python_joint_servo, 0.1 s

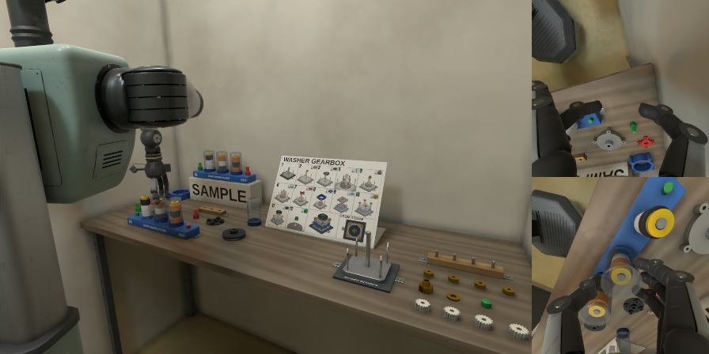R joints 90 -10 -102 53 -80 6 138, 581 86 954, 2 0 -100, 96 27 2, 53, tips 0 -35 145, 23 29 146, 0 36 147, -23 24 146. L joints 105 50 -118 81 -76 12 -12, 580 403 986, -1 0 -100, 67 74 0, 48, tips 0 34 129, 23 -101 131, 0 -32 131, -23 -100 131. Torso joints 797. Base. Camera -493 -546 1291, 96 18 -22, 18 -98 -3
right.servo_j([1.579, -0.179, -1.780, 0.928, -1.397, 0.110, 2.415])
right.gripper.move(0.053)
right.move_thumb(0.000, -0.035, 0.145)
right.move_index(0.023, 0.029, 0.146)
right.move_middle(0.000, 0.036, 0.147)
right.move_ring(-0.023, 0.024, 0.146)
left.servo_j([1.833, 0.871, -2.059, 1.411, -1.318, 0.207, -0.215])
left.gripper.move(0.048)
left.move_thumb(0.000, 0.034, 0.129)
left.move_index(0.023, -0.101, 0.131)
left.move_middle(0.000, -0.032, 0.131)
left.move_ring(-0.023, -0.100, 0.131)
torso.move(0.797)
base.move(0.000, 0.000, 0.000)

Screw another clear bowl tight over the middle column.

right.servo_j([1.661, -0.188, -1.972, 1.006, -1.244, 0.276, 2.085])
right.gripper.move(0.064)
right.move_thumb(0.000, -0.042, 0.145)
right.move_index(0.023, 0.038, 0.146)
right.move_middle(0.000, 0.042, 0.146)
right.move_ring(-0.023, 0.037, 0.146)
left.servo_j([1.819, 0.871, -2.059, 1.410, -1.305, 0.200, -0.213])
left.move_index(0.023, -0.103, 0.129)
left.move_ring(-0.023, -0.103, 0.129)
torso.move(0.806)
